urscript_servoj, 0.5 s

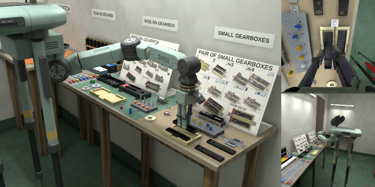R joints 25 103 96 72 75 89 -6, 523 -541 57, 0 1 -100, -100 1 0, 24. Torso joints 609. Base. Camera -325 -1261 628, 60 71 -37, 76 -65 -1
servoj([0.4411, 1.7987, 1.6785, 1.2555, 1.3159, 1.5511, -0.0969])
rq_move(204)
set_torso([0.609])
set_base([0.000, 0.000, 0.0000])

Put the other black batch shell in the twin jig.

servoj([0.4366, 1.7881, 1.6841, 1.2611, 1.3251, 1.5307, -0.1059])
rq_move(216)
